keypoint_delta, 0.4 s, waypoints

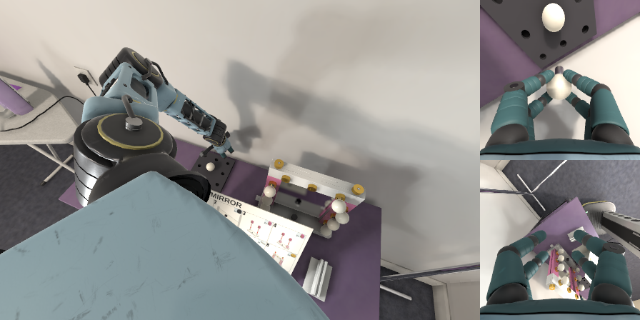R 484 421 -25, 0 100 -1, -84 0 -54, 39, tips 18 -27 131, 19 28 131, -19 27 131, -19 -27 131. L -78 724 548, 3 92 39, -64 -28 72, 11, tips 20 12 130, 19 -16 130, -19 -17 131, -19 14 130. Base. Head 52 56. Camera 1604, 0 83 56, 100 0 0

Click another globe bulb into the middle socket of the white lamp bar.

R500500500496500497504500502t500500500i500500500m500500500r500500500 L538454477505513472472507479t499491496i500514494m500517493r500486494 B500500500 E499500
